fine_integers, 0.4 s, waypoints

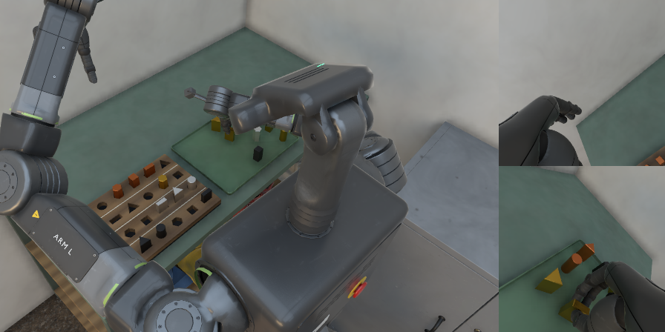R 528 -347 51, -1 0 -100, 35 -94 0, 7, tips 15 37 123, 24 59 125, 6 59 124, -10 40 62, -21 40 56. L 566 49 454, 0 0 -100, -100 0 0, 96, tips 15 12 123, 21 -106 124, 4 -106 125, -13 -107 122, -28 -104 102. Base. Camera -172 323 992, 44 -49 -75, -69 -72 7
52765,-34710,5095,-30873,-5582,71,664,1535,3707,12262,2372,5852,12495,560,5889,12424,-997,4046,6214,-2091,3988,5592,56553,4935,45410,22200,-22219,-6,9600,1510,1199,12309,2107,-10567,12423,400,-10621,12529,-1252,-10688,12155,-2813,-10439,10221,0,0,0

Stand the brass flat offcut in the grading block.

52902,-34073,9767,-30689,-6771,58,0,1735,5714,11460,2175,4701,12064,529,5015,12031,-992,4090,5783,-2109,4047,5293,56541,4963,45414,22201,-22214,-4,9600,1510,1198,12309,2107,-10567,12423,400,-10621,12529,-1252,-10688,12155,-2813,-10439,10221,-15,-5,2
